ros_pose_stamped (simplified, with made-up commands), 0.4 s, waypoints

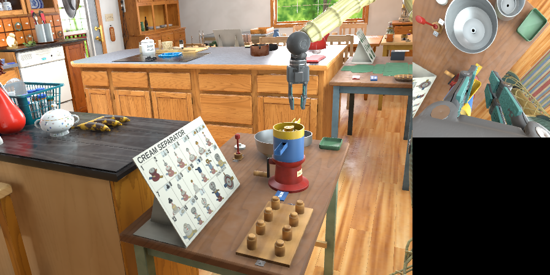R 604 -219 267, 0 1 -100, -93 -36 0, 28. Base. Camera 206 1205 668, 47 -82 -34, -88 -48 -7
pose: {position: {x: 0.6045, y: -0.2191, z: 0.2673}, orientation: {x: -0.825, y: 0.565, z: 0.004, w: 0.004}}
gripper: {position: 0.0283}
base: {forward: 0.0000, left: 0.0000, turn_left: 0.000}

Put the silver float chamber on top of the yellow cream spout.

pose: {position: {x: 0.6246, y: -0.3546, z: 0.1979}, orientation: {x: -0.925, y: 0.381, z: 0.001, w: 0.003}}
base: {forward: -0.0001, left: 0.0000, turn_left: 0.000}
